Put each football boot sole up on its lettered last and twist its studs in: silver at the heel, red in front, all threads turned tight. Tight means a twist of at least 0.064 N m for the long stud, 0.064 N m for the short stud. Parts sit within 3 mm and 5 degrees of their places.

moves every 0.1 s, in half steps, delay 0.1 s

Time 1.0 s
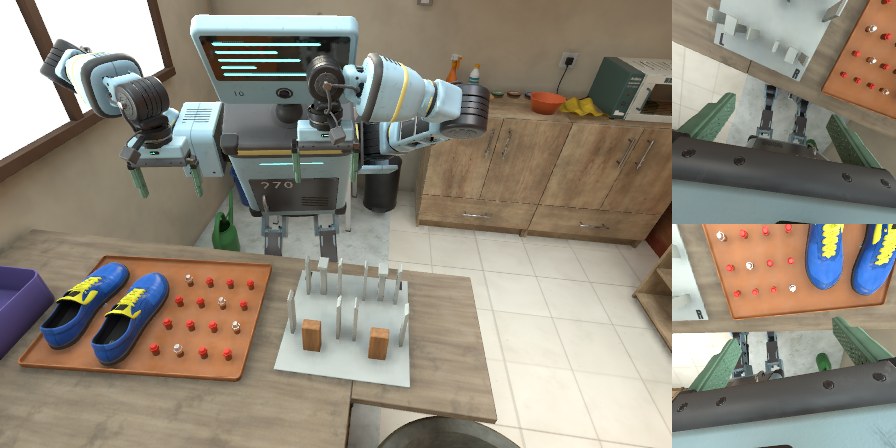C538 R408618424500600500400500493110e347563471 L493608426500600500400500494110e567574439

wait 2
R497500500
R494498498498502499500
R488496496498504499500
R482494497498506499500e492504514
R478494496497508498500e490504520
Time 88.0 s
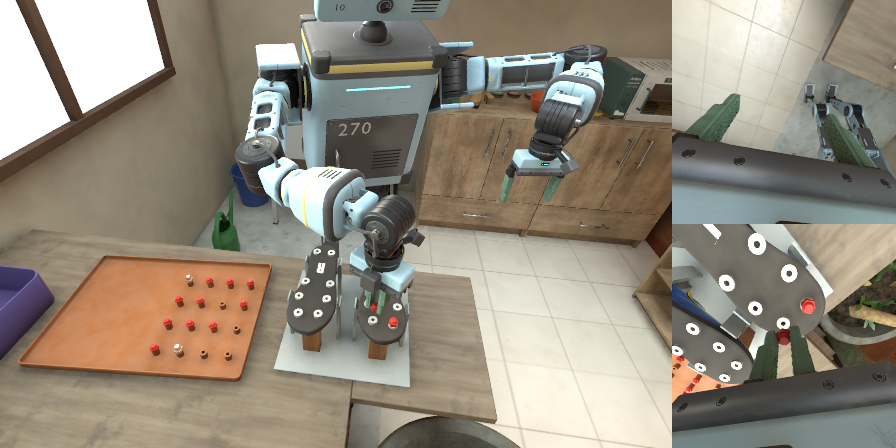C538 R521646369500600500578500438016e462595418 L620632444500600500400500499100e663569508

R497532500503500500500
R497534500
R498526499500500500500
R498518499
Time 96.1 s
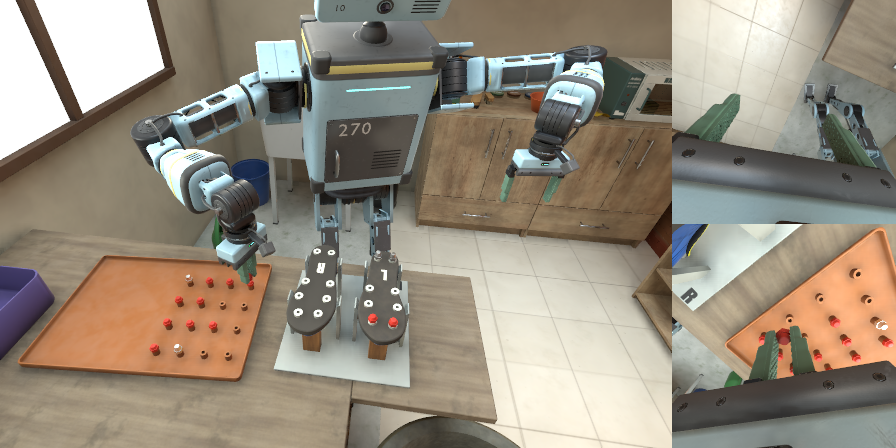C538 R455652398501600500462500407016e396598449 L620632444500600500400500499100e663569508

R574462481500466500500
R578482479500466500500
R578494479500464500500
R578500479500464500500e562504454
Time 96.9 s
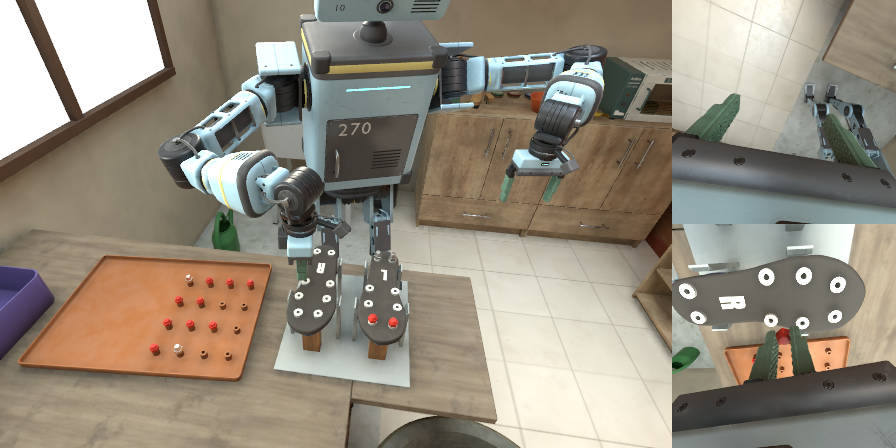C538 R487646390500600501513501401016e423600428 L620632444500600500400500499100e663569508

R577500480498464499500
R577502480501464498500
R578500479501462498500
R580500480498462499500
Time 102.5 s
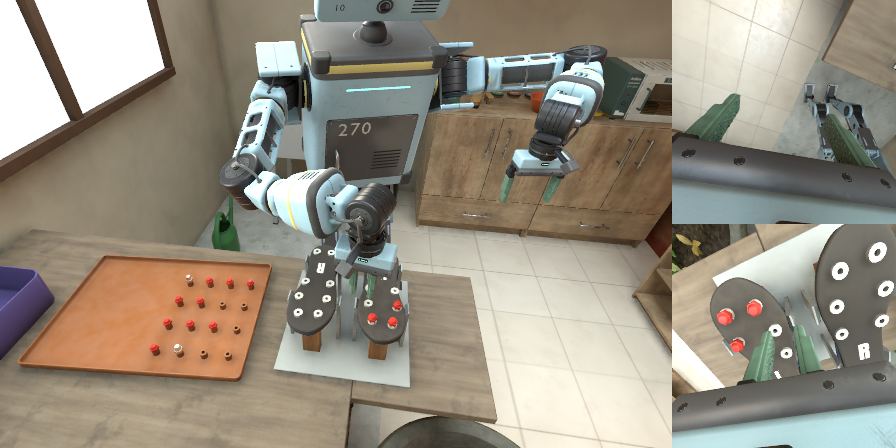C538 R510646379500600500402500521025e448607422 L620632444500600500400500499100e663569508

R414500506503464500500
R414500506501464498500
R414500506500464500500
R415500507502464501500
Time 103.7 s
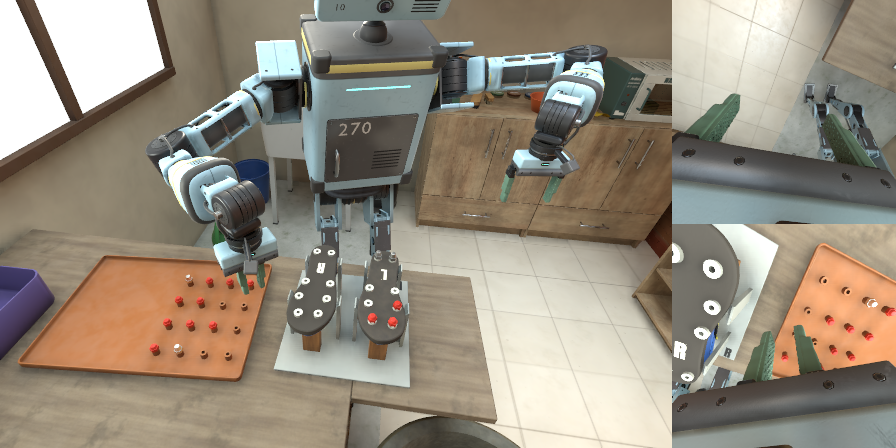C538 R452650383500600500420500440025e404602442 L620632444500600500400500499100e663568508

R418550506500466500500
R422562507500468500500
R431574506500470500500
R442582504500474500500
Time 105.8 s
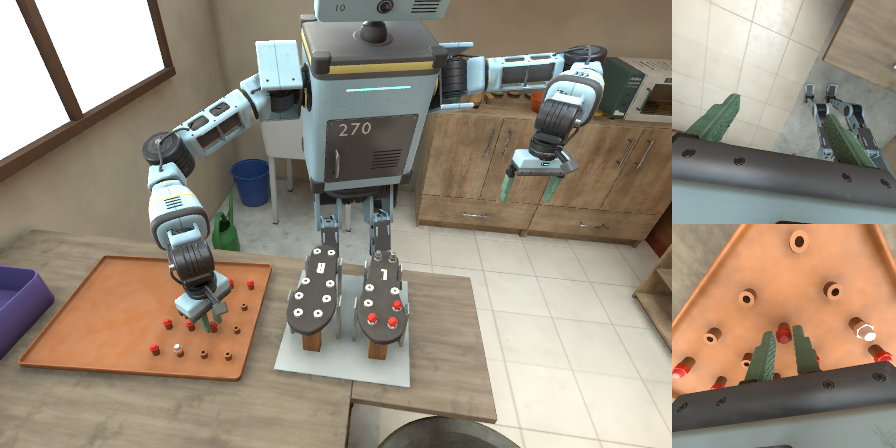C538 R428685384500600500445500416016e397609452 L620632444500600500400500499100e663569508

hold
R500494500
R503470500
R508440499500496500500
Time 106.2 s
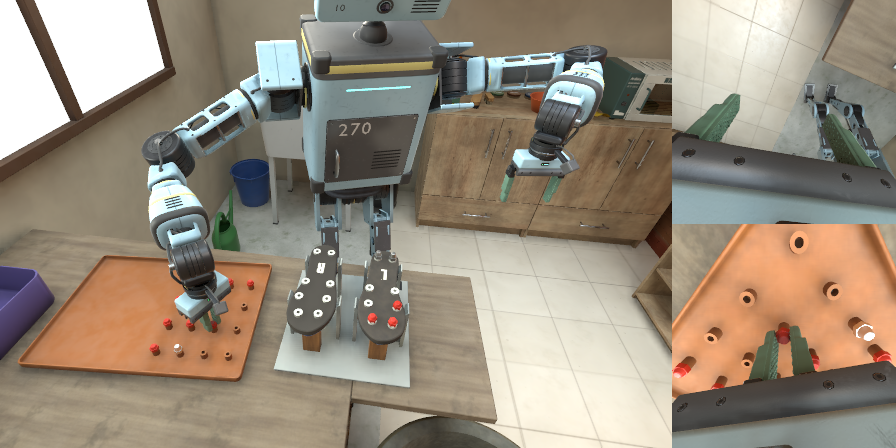C538 R428682384500600500445500416016e397608452 L620632444500600500400500499100e663569508

R521418498500490500500
R535410496500484500500
R545410496501480498500
R552416497503476500500
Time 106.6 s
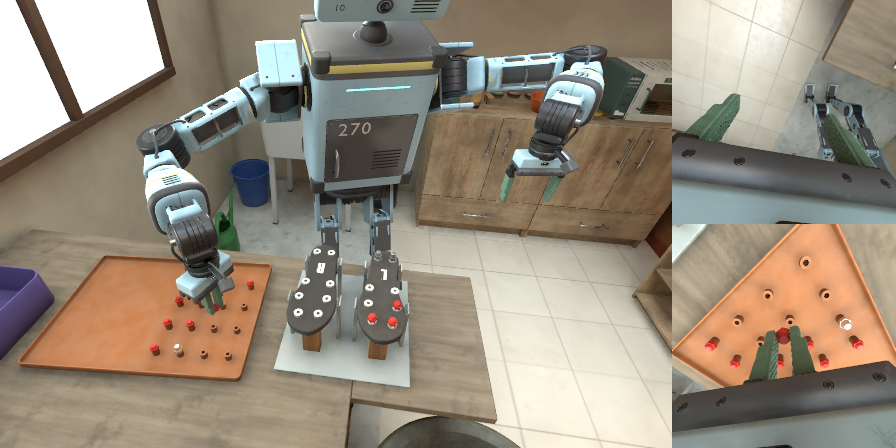C538 R435663384500600499455500411016e396603450 L620632444500600500400500499100e663569508

R564434495502470501500
R574452495500466500500
R576464495501466498500e533494462
R576470495501466498500
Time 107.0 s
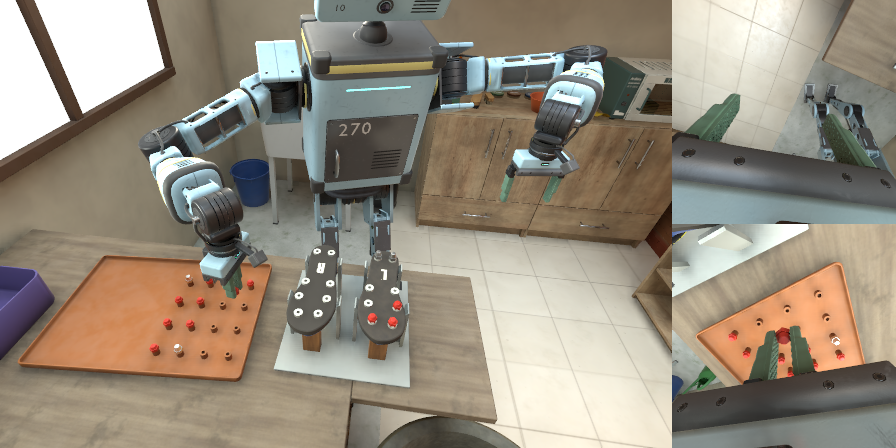C538 R450651383500600500478500402016e402601443 L620632444500600500400500499100e663569508

R575476496500466500500
R575482496500464500500
R576488495501464498500
R575496496501466498500
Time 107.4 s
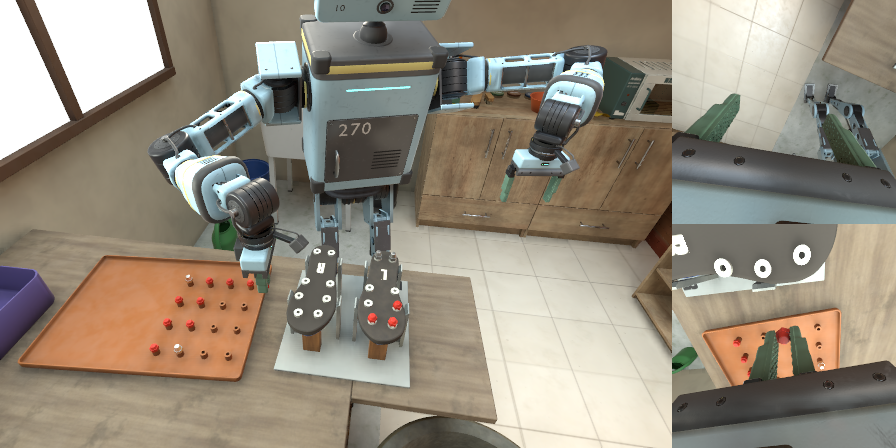C538 R467647382500600500506500400016e412602435 L620632444500600500400500499100e663569508

R575500496500466500500
R575500496500464500500
R575500496500464500500
R575500496500466500500
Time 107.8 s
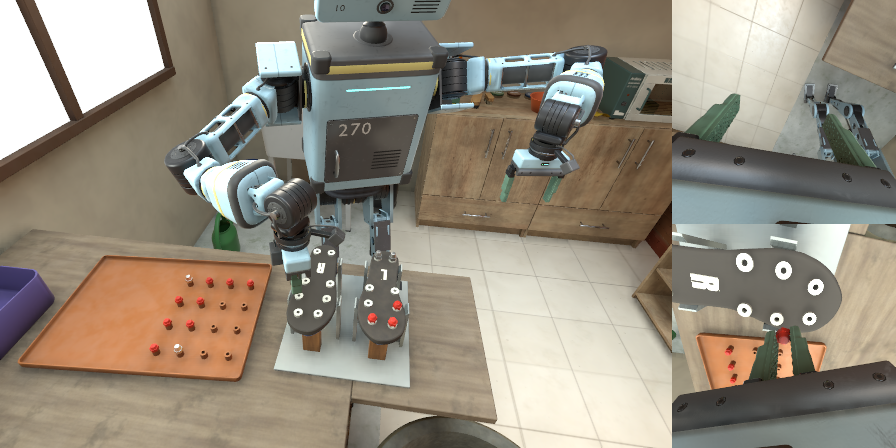C538 R486647382500600500536501407016e424603428 L620632444500600500400500499100e663569508

R575500496498466499500
R575500496498466499500
R575500496500466500500
R575500496500464500500e564490481
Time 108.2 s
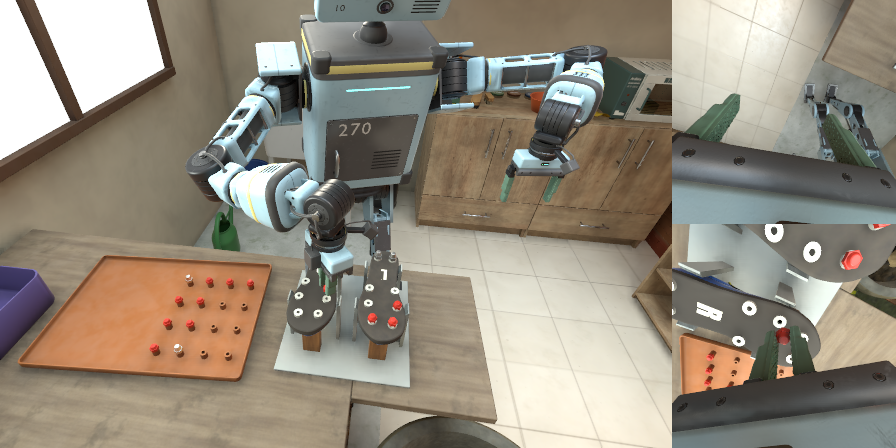C538 R503647381499600500559500419016e437603423 L620632444500600500400500499100e663569508

R578500496501464498500e565488483
R575498496501466498500
R558502499500474500500
R540498497498480499500
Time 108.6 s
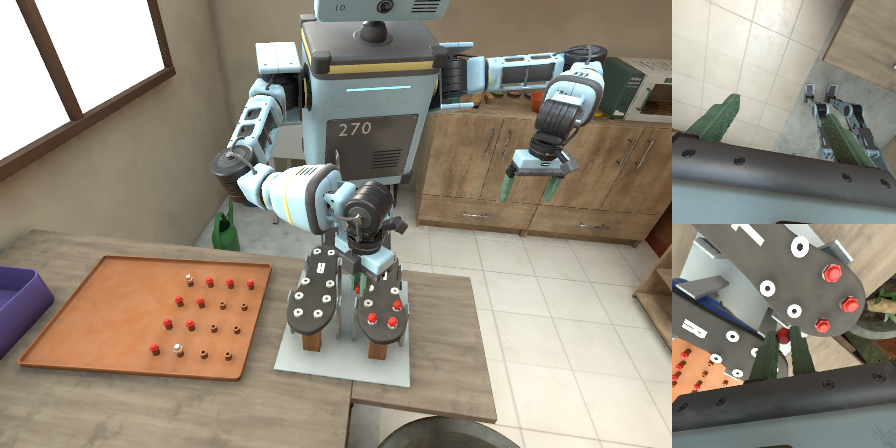C538 R516646380499600500575501434016e451601420 L620632444500600500400500499100e663569508

R521498498498488499500
R510500500
hold
hold
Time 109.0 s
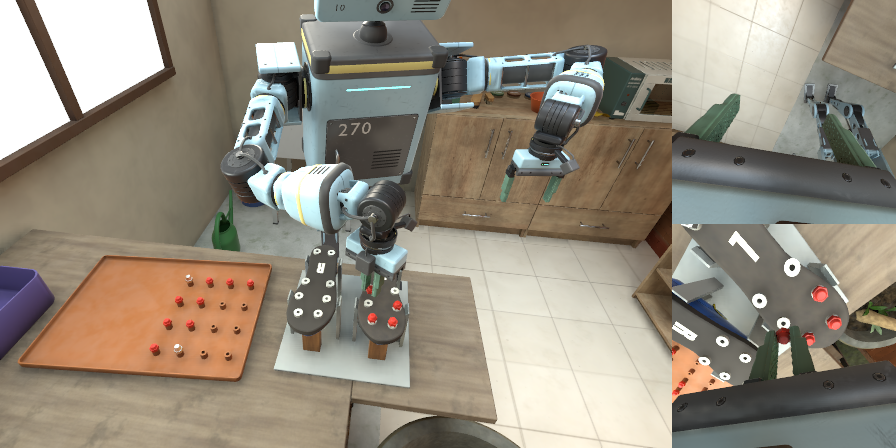C538 R520646380500600500578500438016e454601420 L620632444500600500400500499100e663569508

hold
R496516499
R494532498502500501500
R497534498
R500524497
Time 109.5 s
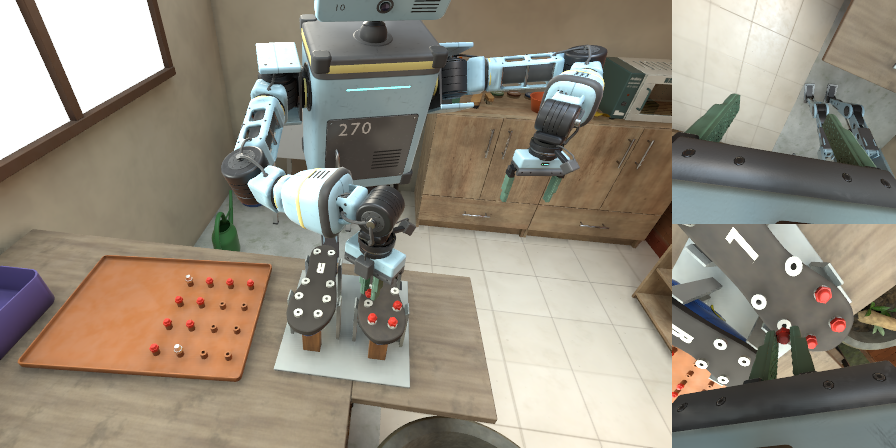C538 R519651380499600500578501438016e454603420 L620632444500600500400500499100e663569508

R500520500
R499518502500504500500
R499510502500530500500
R500504500498562499500
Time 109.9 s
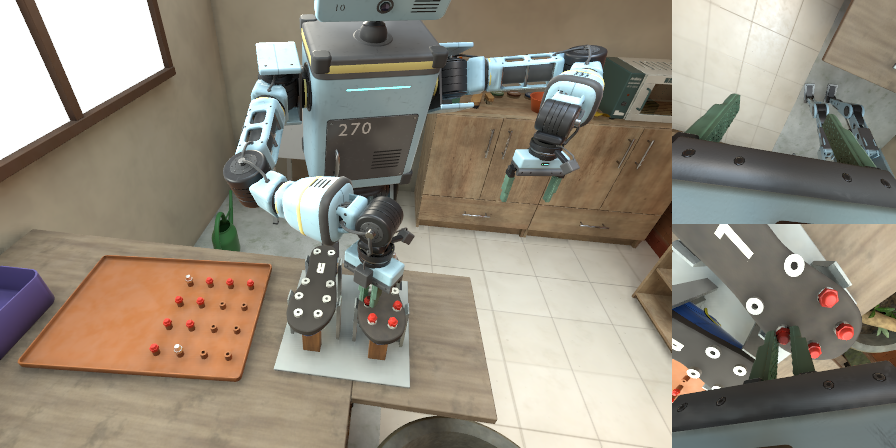C538 R519655380500600500572500431016e454605421 L620632444500600500400500499100e663569508

R500504500499586502500
R500504500499600502500e504508501
R500504500499606502500
R500504500499608502500
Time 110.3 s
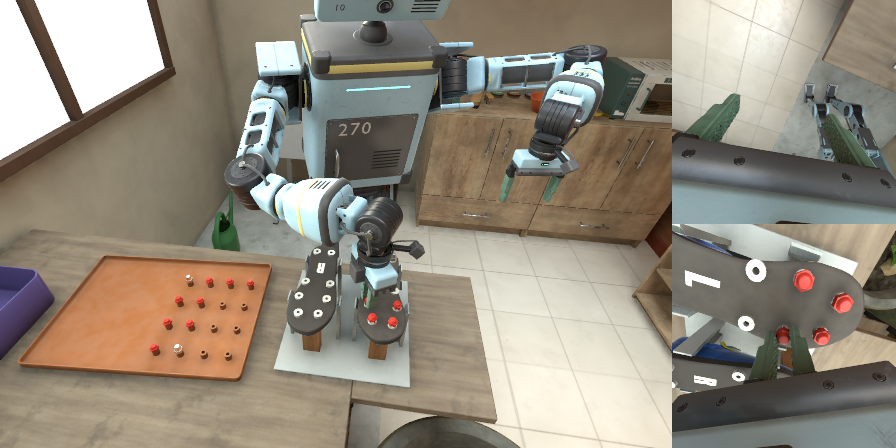C538 R519655380500600500518500402016e454608421 L620632444500600500400500499100e663569508

R500502500499608502500
R501502498497608500500
R501502498497608500500
R501502498498608503500e508510503
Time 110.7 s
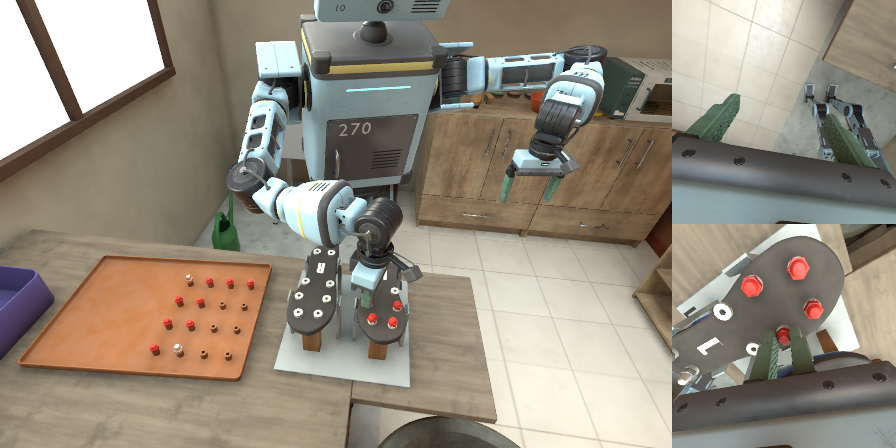C538 R519655380500600500441500420016e456612422 L620632444500600500400500499100e663569508

R501502498498608503500
R501502498497606500500
R500502497497600500500
R500502497499594502500
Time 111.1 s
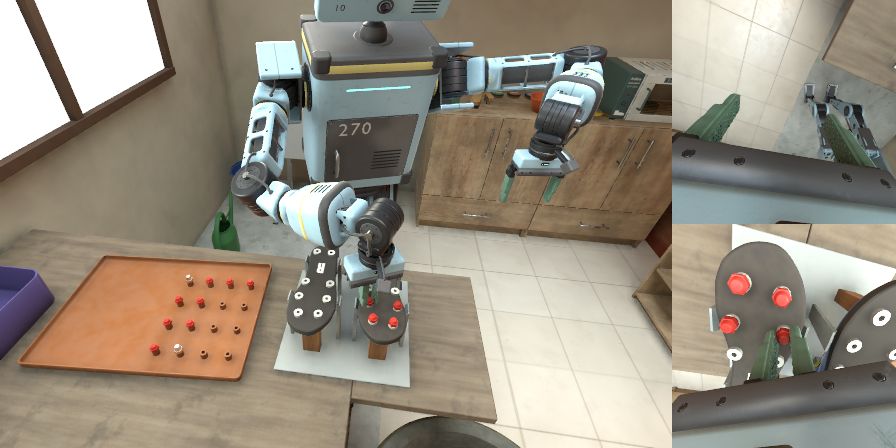C538 R519655379500600501400500496016e457615423 L620632444500600500400500499100e663569508

R500502497499582502500
R500502500498566503500e505506504
R500504500499552502500
R500504500499538502500
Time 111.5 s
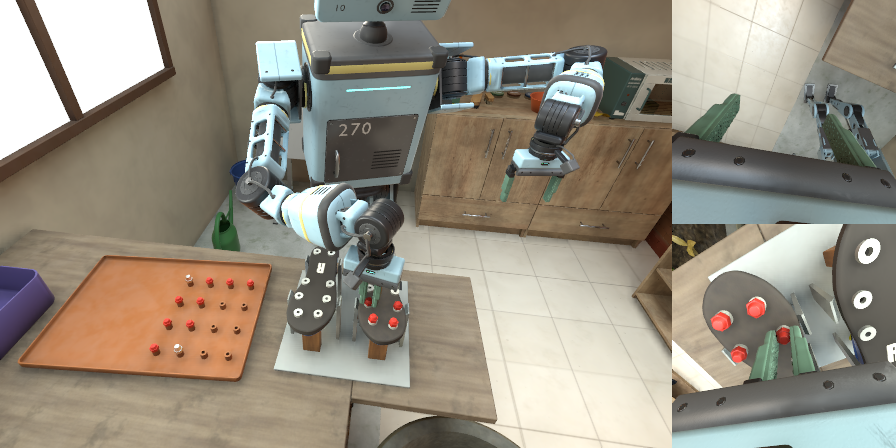C538 R519655379500600500412500547016e459617424 L620632444500600500400500499100e663569508

R500504500499520502500
R500502500500506500500
hold
hold
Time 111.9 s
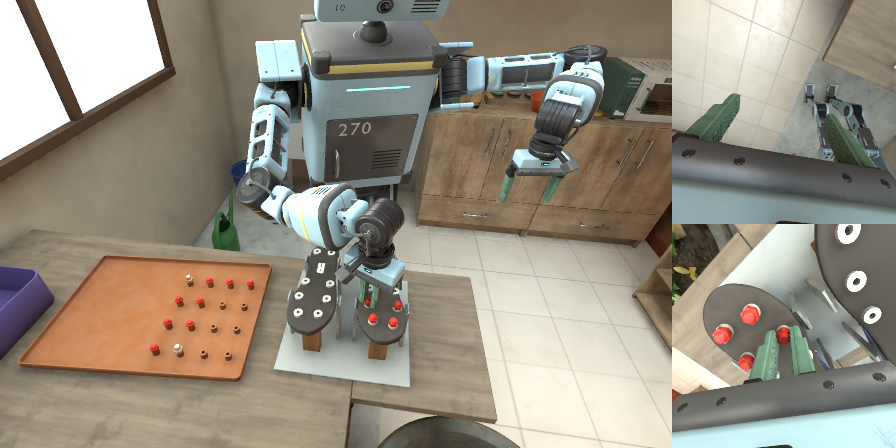C538 R519655379500600500416500555016e459617425 L620632444500600500400500499100e663569508

R500502500500500500510
R500502500500500500509
hold
hold
